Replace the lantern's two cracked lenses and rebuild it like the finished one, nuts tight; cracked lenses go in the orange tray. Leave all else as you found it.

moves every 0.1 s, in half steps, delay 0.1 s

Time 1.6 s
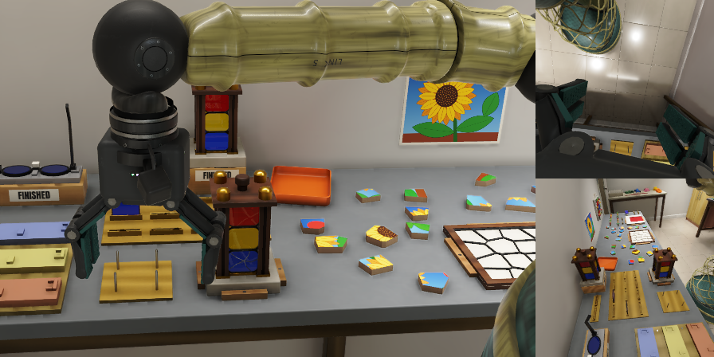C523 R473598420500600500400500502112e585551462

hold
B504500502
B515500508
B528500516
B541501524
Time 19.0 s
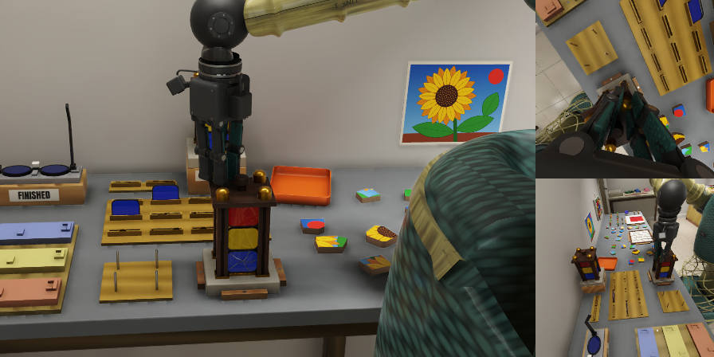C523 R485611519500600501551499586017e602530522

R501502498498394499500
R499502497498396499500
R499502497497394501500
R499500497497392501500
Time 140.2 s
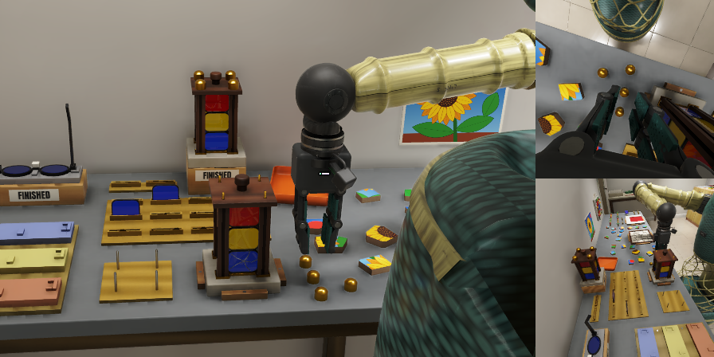C523 R523633512500600500401500486028e640567539

R477406502e480450486
R464410500e466454488
R448420501e450460489
R431436504e434466490
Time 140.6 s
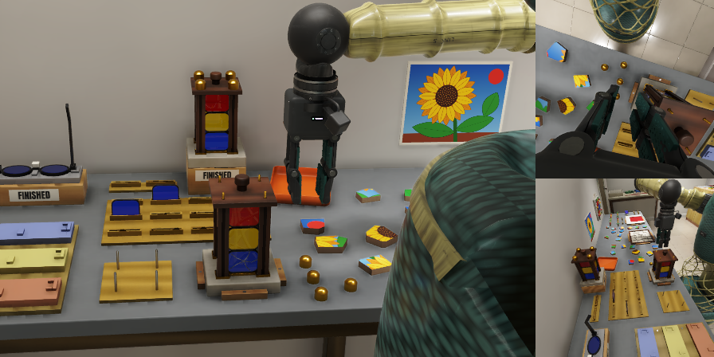C523 R518612512500600500401500486031e636556536

R417456501e419476492
R414476502e414488493
R421498501
R444516501502500501500
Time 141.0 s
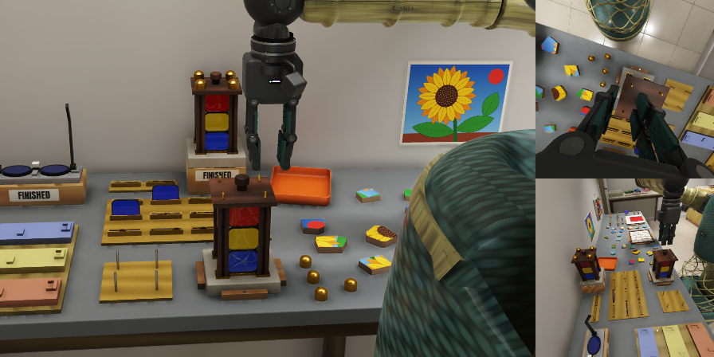C523 R502601513500600499401500486031e619550534

R472526502
R491524500
R500514500
hold
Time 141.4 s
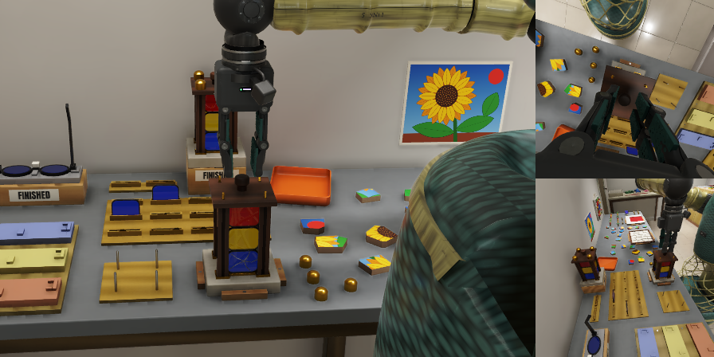C523 R494605513500600500401500486031e612552534

hold
hold
R500510500
R501522498500498500500
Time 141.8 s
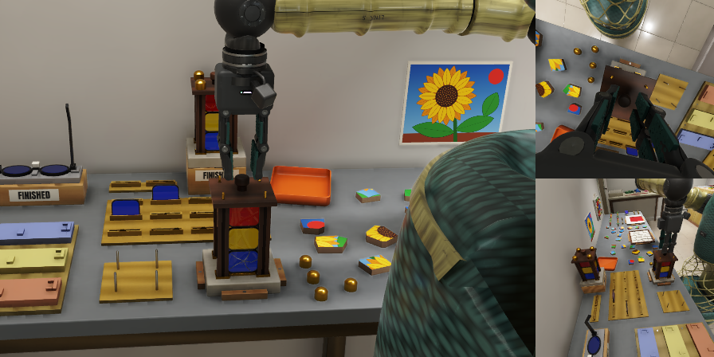C523 R494606513500600500401500486031e612552534

R501524498
R500518500
R500510500
hold
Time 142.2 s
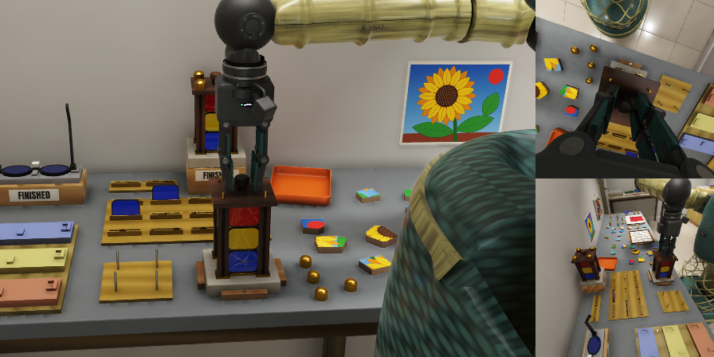C523 R494611513500600500401500485031e612554535

hold
R500500500500500500479
hold
hold
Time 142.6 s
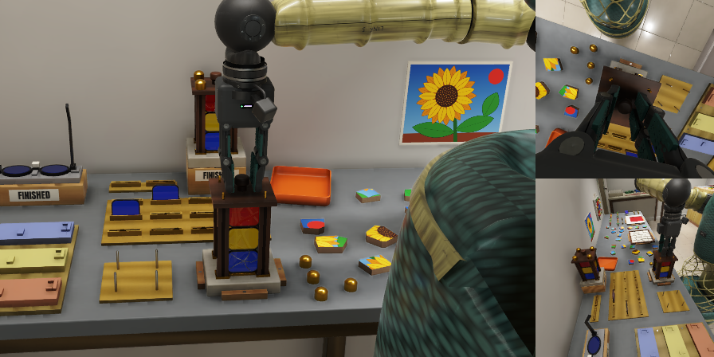C523 R494611513500600500401500485021e612555535

hold
hold
hold
R500482500
R499466502
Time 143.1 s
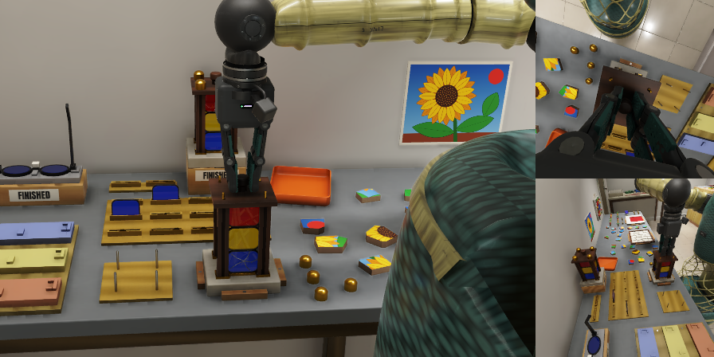C523 R494611513500600500401500485019e612555535

R497456505
R497458516
R491472549
R484490581
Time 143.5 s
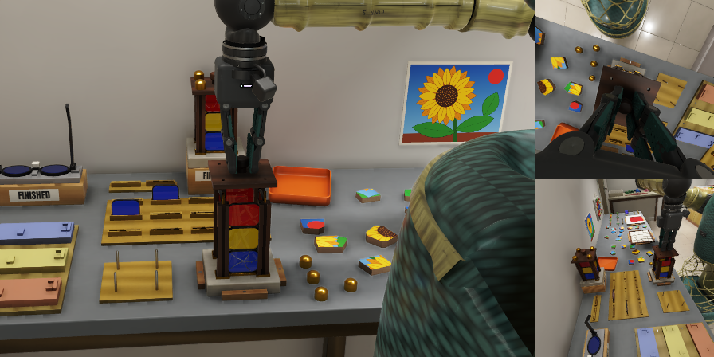C523 R494603514500600500401500485019e612551534

R481508598
R480518599
R479524597
R481530598
